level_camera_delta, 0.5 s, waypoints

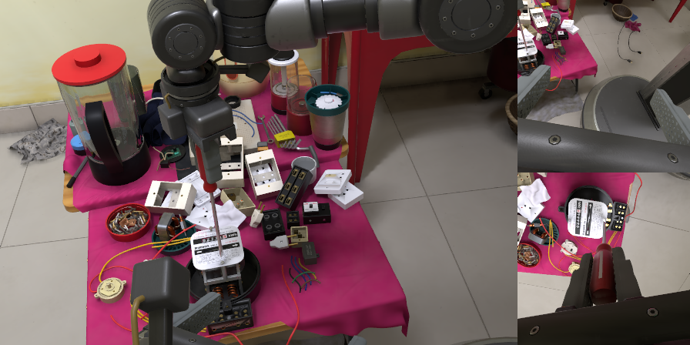R -112 509 597, 0 100 0, 52 0 -85, 20. L -19 380 250, 39 49 78, 91 -5 -42, 110. Camera 808, -6 66 75, 100 9 0

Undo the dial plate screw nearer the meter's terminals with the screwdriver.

R500500493500627500480 L500500500
